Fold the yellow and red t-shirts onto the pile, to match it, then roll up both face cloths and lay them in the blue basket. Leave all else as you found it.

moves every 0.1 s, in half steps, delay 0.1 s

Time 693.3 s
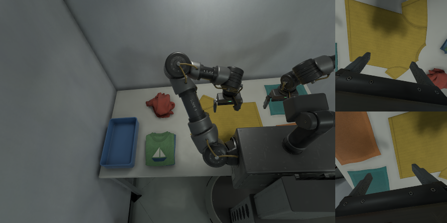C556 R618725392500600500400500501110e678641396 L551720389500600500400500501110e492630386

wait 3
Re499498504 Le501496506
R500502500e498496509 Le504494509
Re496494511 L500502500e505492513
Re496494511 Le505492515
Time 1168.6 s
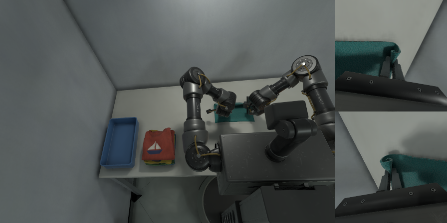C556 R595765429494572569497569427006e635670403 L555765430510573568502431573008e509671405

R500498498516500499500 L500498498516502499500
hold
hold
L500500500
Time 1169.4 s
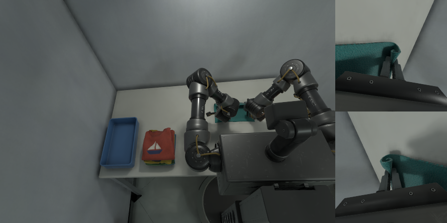C556 R595765428494564576498576436009e626672403 L555765429512565576502424565008e516673405

R501494506496500501500 L501494504496498501500
R502490498494500499503 L500490500494498501513
R500488490489500498500 L498488492490500500500
R499486486485500499500 L499486486486500501516
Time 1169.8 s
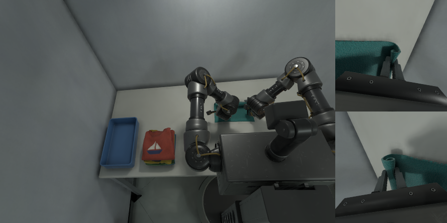C556 R595764429494567574498574433021e630670403 L555763430510568573502426568016e514671405

R498484482484500501500 L498484480486500501500
R500482482482500500504 L500480480482498502500
R500478482475502499500 L500480482476498503500e474458491
R499478484471502498500 L501480485472498504504e467458491
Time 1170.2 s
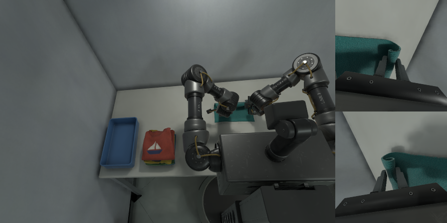C556 R595760425495575565498565424025e635665403 L555760426509576565502435576024e510666404

R499480486469502498500 L499482486470498504500
R500486492469502498503 L500484490468498503500
R499490496467502499500 L499488496466498503500
R500494502467500499500e527486494 L499494504466500505500
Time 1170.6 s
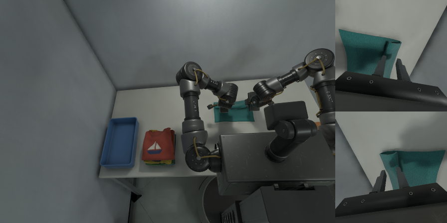C556 R595757423497587548497548413028e643659401 L555757424506588548502452588028e504659402

R500494508465500499500 L502496508466500505500
R501496512467502497500 L502498512466498505503
R501500514467502497500 L501498512466498505500
R501500512467500499503 L499500513468500503500
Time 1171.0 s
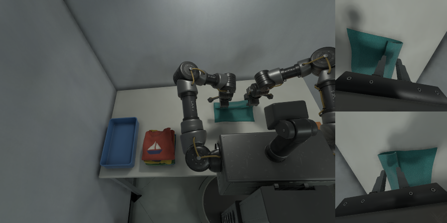C556 R595756425498596527497527404028e648657400 L555756426503596527503473596028e500658402

R501502512467500499500 L499502513468500503500
R501506512469500498500 L501506512470500502500
R501510514469500498500 L501508514470500504500
R501512516469500498500 L501512514470500504500
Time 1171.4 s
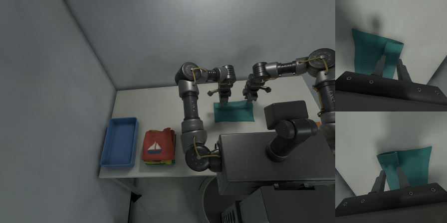C556 R595757427499600505497505400031e646659401 L555756428501600505503495600031e502660403

R501512516471500500500 L501514514470500504500
R500512510477500499500 L501512512476500501500
R499506506488500501500
hold
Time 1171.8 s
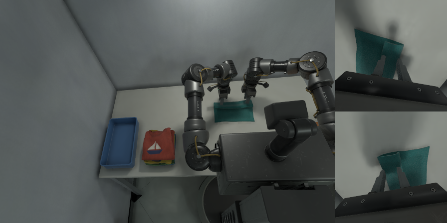C556 R595759430500599487498487401031e640664402 L555759431499599486503514599031e510665404

hold
hold
R499500474504502499503 L497500478504500501504
R493502448508504498506 L493500457506502501506e467484497
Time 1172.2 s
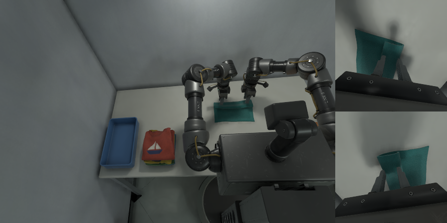C556 R595759430499599487497486401031e639664402 L555759431499599487503513599031e511665404

R489500431510506498500e532488495 L490498441510504500500
R490498435510506500503e523488495 L490498443510504498503
R492500442510504500500 L493500448510504498500
R494504450510504500500 L494502454508504498500
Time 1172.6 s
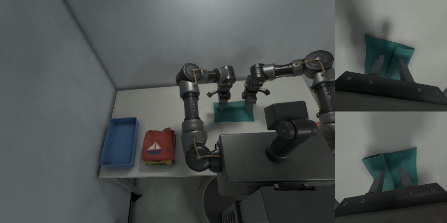C556 R593759417500600493494493400040e644663402 L553759420500600493505507600040e503662403

R496508452 L496508454508502500500
R496512452506502499500 L496512454506500501500
R495518458504500499500 L498518460504500501500
R496522470504500499500 L498522470504500499500
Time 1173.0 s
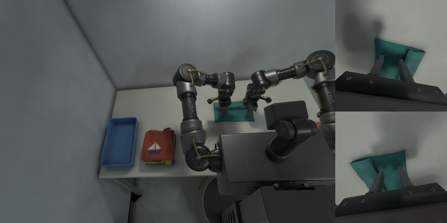C556 R592760409500600498492498400040e646663402 L552760412500600498507502600040e499662403

R499522484 L499524484
R501522494 L499522494
R500518500 L500518500
R500518500 L500516500
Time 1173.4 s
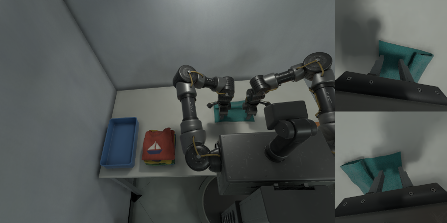C556 R592765405501600500492500400040e645666402 L552765408500600500507500600040e499665404

L500512500
hold
hold
hold
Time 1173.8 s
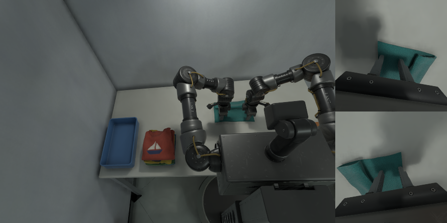C556 R592767405501600500492500400040e645668403 L552767408500600500507500600040e499667404

hold
R500504500 L500502498
R500508500502500502500 L500508498
R500512500 L500510498
R500512500 L500510500500502500500
R500512502500498500500 L500510500
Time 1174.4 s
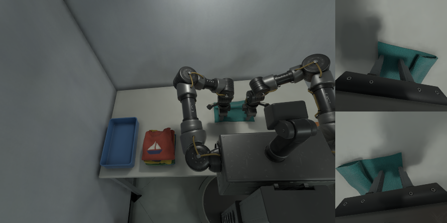C556 R592768405500600501492501400040e645669403 L552768408500600500507500600040e499668404

R500500500500500500500 L500500500500500500500
hold
hold
hold
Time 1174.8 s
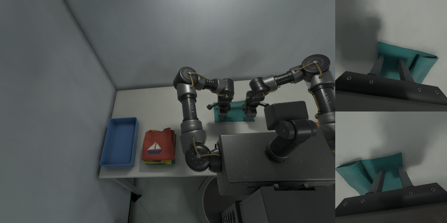C556 R592769405500600501492501400040e645669403 L552768408500600500507500600040e499669404

hold
hold
hold
R500502500500498500500
L500502500
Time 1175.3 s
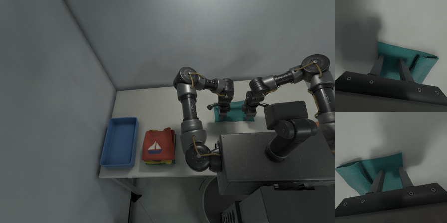C556 R592769405500600501492501400040e645669403 L552769408500600500507500600040e499669404

R500504502 L500504500
R500504502500500500495 L500504500500500500495
R500504500 L500504500
hold
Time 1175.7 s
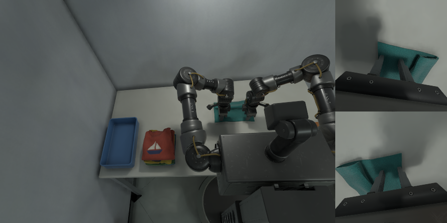C556 R592769405500600501493501400035e645669403 L552769408500600500507500600040e499669404

R500506500 L500506500
R500506500500500500495 L500506500500500500495
L500504500
R500504500498500500495 L500504500500500500495
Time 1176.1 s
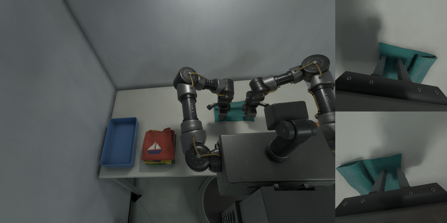C556 R592769405500600501493501400030e645669403 L552769408500600500507500600030e499669404

hold
R500506500 L500506500500500500497
hold
hold
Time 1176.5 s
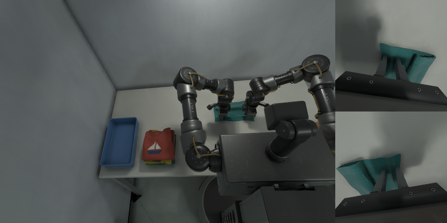C556 R592769405500600500493500400025e645670403 L552769408500600500507500600023e499669404

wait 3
L500504500500500500503
hold
hold
L500506500
L500506500498500500497
hold
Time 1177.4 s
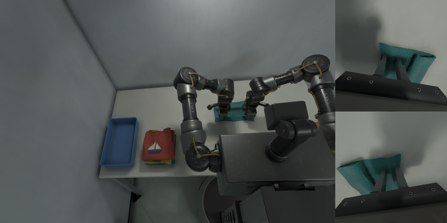C556 R592769405500600500493500400025e645670403 L552769408500600501507499600026e499669404

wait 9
L498504500
hold
hold
L500506502500500500503
hold
hold
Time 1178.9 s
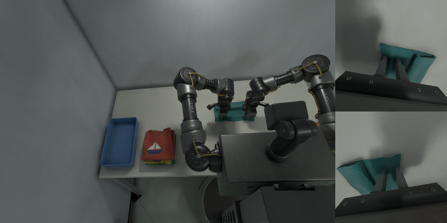C556 R592769405500600500493500400025e645670403 L552769408500600500507500600023e499669404

hold
L500506500500500500497
hold
hold
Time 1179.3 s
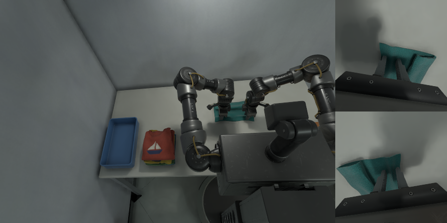C556 R592769405500600500493500400025e645670403 L552769408500600500507500600023e499669404

hold
hold
hold
L498504500
hold
L500506500
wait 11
R500506500500500500495 L500506500500500500497
hold
hold
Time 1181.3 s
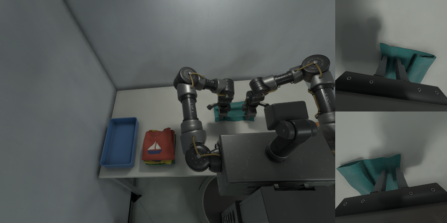C556 R592769405500600500493500400025e645670403 L552769408500600500507500600023e499669404

L498506500500502500497
R500506500500500500497
hold
R500506500500500500497 L500506502500500500497
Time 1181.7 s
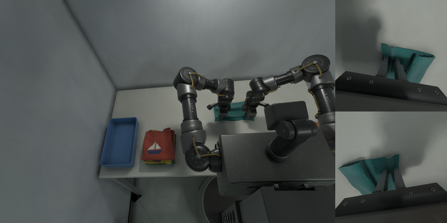C556 R592769405500600501492501400018e645670403 L552769408500600500508500600018e499669404

hold
R502506502500500498495 L498506500500500500495
hold
R500506500498500500497 L498504500500500500497
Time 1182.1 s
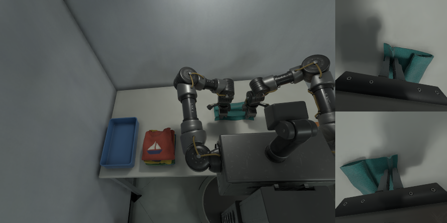C556 R592769405500600501492501400010e645670403 L552769408500600500508500600010e499669404

hold
L500506502500500500495
hold
hold
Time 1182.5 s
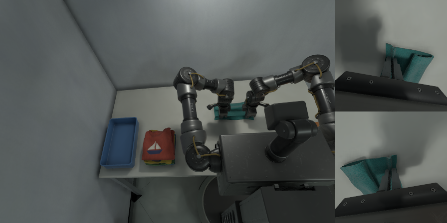C556 R592769405499600500492500400006e645670403 L552769408500600500508500600004e499669404

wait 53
R502490502 L500488502
R504474501500498498500 L502472502500498500500
R506460501 L502458502
R504452497 L502452500498498500500
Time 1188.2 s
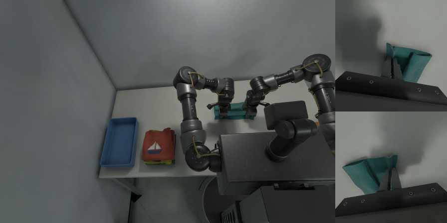C556 R592767405500600500493500400006e646668403 L552766408500600500507500600004e499667404

R502444500 L500444500
R500438502 L500440502
R501434506 L499436504
R501432506e506446482 L501432504500498500500e492448483
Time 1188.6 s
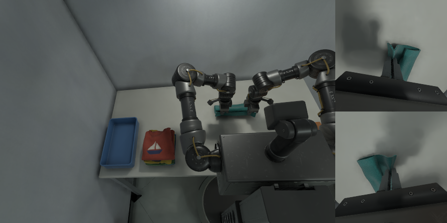C556 R593756405500600500493500400006e647660401 L552756408500600500507500600004e498660402

R501430506 L498430502e494446481
R501432504500498500500 L500432502
R500436500498498500500 L500436498
R499438496 L499440494498498500500
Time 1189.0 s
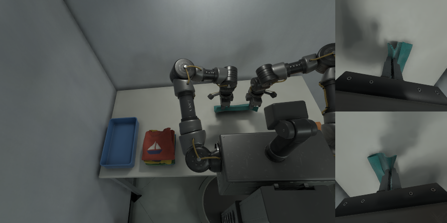C556 R593742406500600500494500400006e649650397 L552742409500600500506500600004e496650399

R500440490498500498500 L498440488496498501500
R499440484498498498500 L499440484496498501500
R500444480496498499500 L499442478e493458477
R499444478e504450471 L499444476496498501500e496448470
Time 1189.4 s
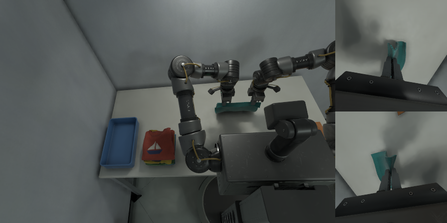C556 R593732405500600499494499400006e650642393 L552732407500600499505501600004e495642395

R501448475e501442465 L499448474e497444466
R499446474498498500500e501444465 L499448474496498501500e495450468
R498448472494498501500 L498448470496498501500
R499448474494498499500 L498448470494498499500
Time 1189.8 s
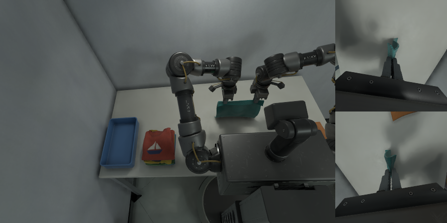C556 R593720400500600497495497400006e651632387 L552719402500600497504503600004e494632389

R500452471492498500500 L499450467492498500500
R499454467492498500500 L499454465492498500500
R501460465492498500500 L498462464492498502500
R501468465494498499500 L498470464492498502500
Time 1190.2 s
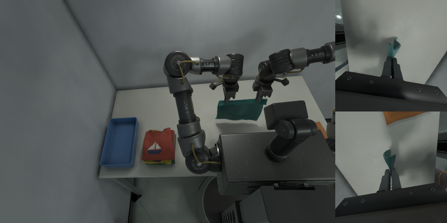C556 R592710394500600492497492400005e652627383 L552709396500600493503507600004e492627384

R501482467494500499500 L500482463492498502500
R500490469494500499500 L499490465492500500500
R499494467492500500500 L499494467492500500500
R499496467492500502500 L498494470492500500500
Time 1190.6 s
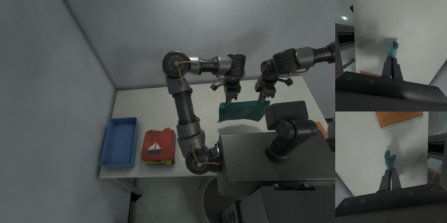C556 R592705387500599488497488401005e653624381 L552705388500599488502512599004e490625383

R499498467492500502500 L497496468492500502500e495496495
R500498469494500499500 L498498470492500502500
R500498480496500499500e499494496 L500500480
hold
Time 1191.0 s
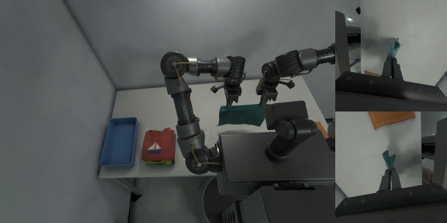C556 R592705381500599484497484401005e655625381 L552704382500599484502516599004e489624382

hold
hold
hold
hold
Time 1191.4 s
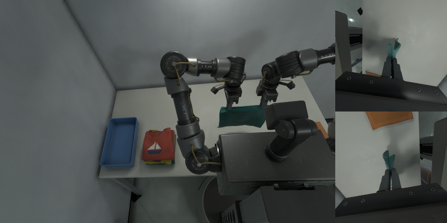C556 R592704380500599483497483402005e655624381 L552704381499598483502517598004e489624382

hold
hold
hold
hold
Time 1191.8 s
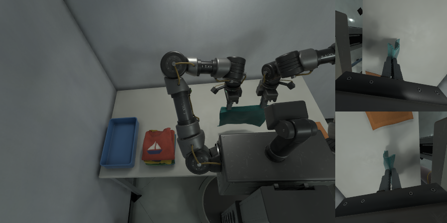C556 R592704380500599483497483402005e655624381 L552704381499598483502517598004e489624382

hold
hold
hold
hold
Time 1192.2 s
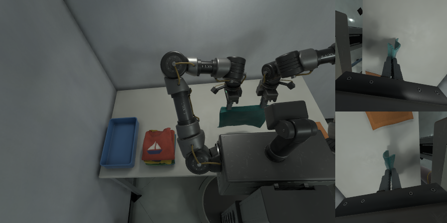C556 R592704380500599483497483402005e655624381 L552704381499598483502517598004e489624382

hold
hold
hold
hold
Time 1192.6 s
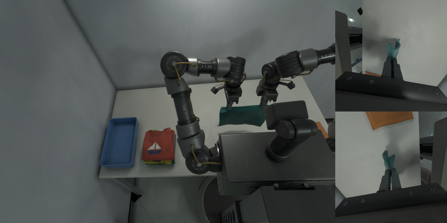C556 R592704380500599483497483402005e655624381 L552704381499598483502517598004e489624382

hold
hold
hold
hold
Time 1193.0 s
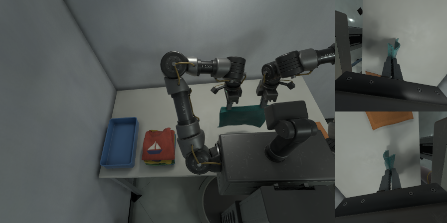C556 R592704380500599483497483402005e655624381 L552704381499598483502517598004e489624382

hold
hold
hold
hold
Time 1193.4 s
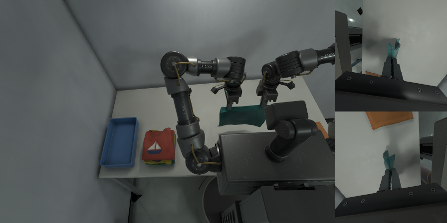C556 R592704380500599483497483402005e655624381 L552704381499598483502517598004e489624382

R500512500496500501500 L500510500496500499500
R500524502492500502500 L500522502492500500500
R501532506488500501500 L499532506488500501500
R501530512488500501500 L500532510488500501500
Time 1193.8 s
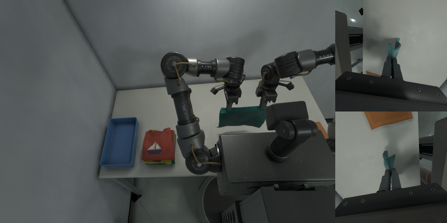C556 R592707380499598480497480402005e655626382 L552707381500598480502520598004e489626383

R501532516 L499532516
R500532520 L500532520
R502534530 L500534531
R502534538 L500536539
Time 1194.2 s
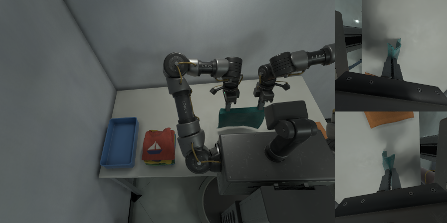C556 R592714384499597475498475403005e654631386 L552713385500597475503525597004e490631388

R503536544 L501536545
R501536545 L501536545
R501536545 L501536543
R501538543502500500500 L501538543502500500500e517518513
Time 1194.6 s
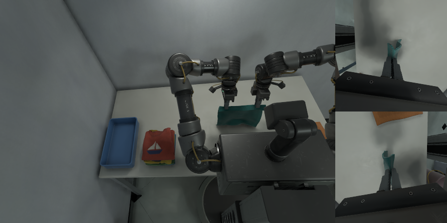C556 R592721392499597475498475403005e652636390 L552721394500597475503525597004e493636391

R501538545504500499500 L501538545
R504538546e486518511 L501538545504500499500
R502538549504500501500e486518511 L502538547
R502538547 L502538547504500501500
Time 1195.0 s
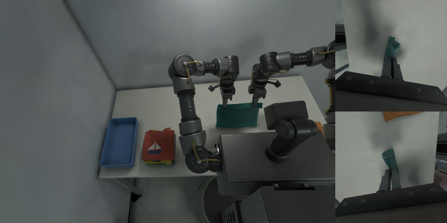C556 R593728401499597476498476403005e649641393 L552728403500597477503523597004e496640394

R501538545504500499500 L502536547
R503536544 L501536545
R501534545506500499500 L499534545504500499500
R501534545508500500500 L499536545506500501500
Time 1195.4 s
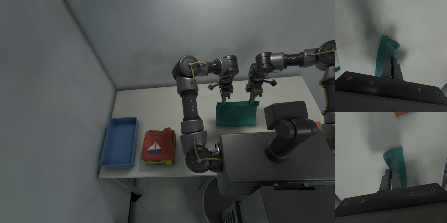C556 R593736410499598478497478402005e645645395 L553736412500598478503522598004e500645397

R501534545508500500500 L501534545508500500500
R503532544508502500500 L503532544508500500500
R503532544508500500500 L501532545508500500500
R501532543508500498500 L501530543508500500500
